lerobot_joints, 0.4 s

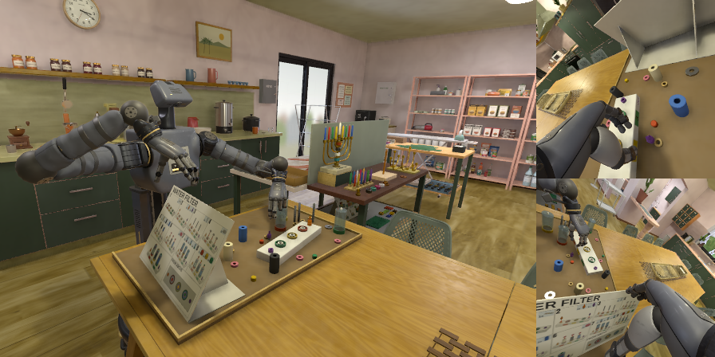R joints 102 76 -68 117 100 -83 14, 446 -297 1115, 0 0 -100, 87 50 0, 96, tips 15 -12 123, 21 106 124, 4 106 125, -13 107 122, -28 104 102. L joints 56 38 -49 98 75 -74 -17, 553 115 890, 0 0 -100, -45 89 0, 30, tips 15 -24 125, 24 -69 126, 6 -69 125, -10 -40 66, -21 -39 59. Torso joints 629. Base. Camera 1123 -863 1361, -50 82 -27, 85 53 3
{"right_j1.pos": 101.9, "right_j2.pos": 76.3, "right_j3.pos": -67.5, "right_j4.pos": 116.7, "right_j5.pos": 99.9, "right_j6.pos": -82.9, "right_j7.pos": 13.9, "right_grip.pos": 100, "right_thumb_x.pos": 15.0, "right_thumb_y.pos": -12.0, "right_thumb_z.pos": 123.1, "right_index_x.pos": 21.1, "right_index_y.pos": 105.6, "right_index_z.pos": 124.2, "right_middle_x.pos": 4.0, "right_middle_y.pos": 106.3, "right_middle_z.pos": 125.3, "right_ring_x.pos": -12.5, "right_ring_y.pos": 106.7, "right_ring_z.pos": 121.6, "right_little_x.pos": -28.1, "right_little_y.pos": 104.4, "right_little_z.pos": 102.2, "left_j1.pos": 56.1, "left_j2.pos": 37.6, "left_j3.pos": -49.4, "left_j4.pos": 97.7, "left_j5.pos": 75.2, "left_j6.pos": -74.4, "left_j7.pos": -16.7, "left_grip.pos": 31, "left_thumb_x.pos": 15.4, "left_thumb_y.pos": -24.1, "left_thumb_z.pos": 124.8, "left_index_x.pos": 23.7, "left_index_y.pos": -69.2, "left_index_z.pos": 125.7, "left_middle_x.pos": 6.3, "left_middle_y.pos": -68.8, "left_middle_z.pos": 125.4, "left_ring_x.pos": -9.5, "left_ring_y.pos": -39.9, "left_ring_z.pos": 66.2, "left_little_x.pos": -21.0, "left_little_y.pos": -39.5, "left_little_z.pos": 59.3, "t1.pos": 628.7, "forward.pos": 0.0, "left.pos": 0.0, "turn_left.pos": 0.0}

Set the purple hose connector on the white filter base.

{"right_j1.pos": 101.9, "right_j2.pos": 76.4, "right_j3.pos": -67.5, "right_j4.pos": 116.7, "right_j5.pos": 99.9, "right_j6.pos": -82.9, "right_j7.pos": 13.9, "right_grip.pos": 100, "right_thumb_x.pos": 14.9, "right_thumb_y.pos": -12.0, "right_thumb_z.pos": 123.1, "right_index_x.pos": 21.1, "right_index_y.pos": 105.6, "right_index_z.pos": 124.3, "right_middle_x.pos": 3.9, "right_middle_y.pos": 106.3, "right_middle_z.pos": 125.3, "right_ring_x.pos": -12.6, "right_ring_y.pos": 106.7, "right_ring_z.pos": 121.6, "right_little_x.pos": -28.2, "right_little_y.pos": 104.3, "right_little_z.pos": 102.2, "left_j1.pos": 52.7, "left_j2.pos": 36.5, "left_j3.pos": -50.7, "left_j4.pos": 96.7, "left_j5.pos": 75.2, "left_j6.pos": -71.6, "left_j7.pos": -22.1, "left_grip.pos": 31, "left_thumb_x.pos": 15.2, "left_thumb_y.pos": -23.9, "left_thumb_z.pos": 124.5, "left_index_x.pos": 23.7, "left_index_y.pos": -69.3, "left_index_z.pos": 125.7, "left_middle_x.pos": 6.3, "left_middle_y.pos": -68.6, "left_middle_z.pos": 125.2, "left_ring_x.pos": -9.6, "left_ring_y.pos": -39.9, "left_ring_z.pos": 66.3, "left_little_x.pos": -20.7, "left_little_y.pos": -39.5, "left_little_z.pos": 59.4, "t1.pos": 628.6, "forward.pos": 0.0, "left.pos": 0.0, "turn_left.pos": 0.0}
